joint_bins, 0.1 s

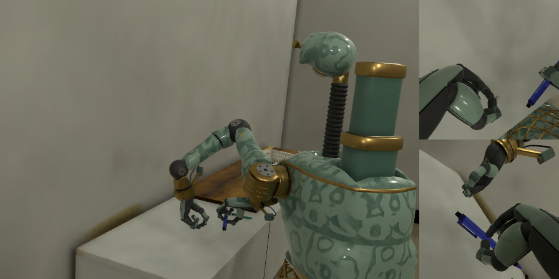R joints 88 0 67 110 7 50 -92, 324 171 63, 30 34 -89, 38 82 44, 1, tips 15 28 91, 16 46 91, 5 38 53. L joints 117 -10 -58 119 -106 74 137, 276 252 72, -37 -71 -60, -48 -41 78, 0, tips 15 -31 91, 16 -43 92, 5 -37 53. Torso joints 261. Camera -885 699 588, 92 -35 -19, -34 -94 8

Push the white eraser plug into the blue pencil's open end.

122 121 130 128 123 145 134 2 128 128 128 128 128 128 128 128 128 128 127 127 135 125 130 131 0 128 128 128 128 128 128 128 128 128 128
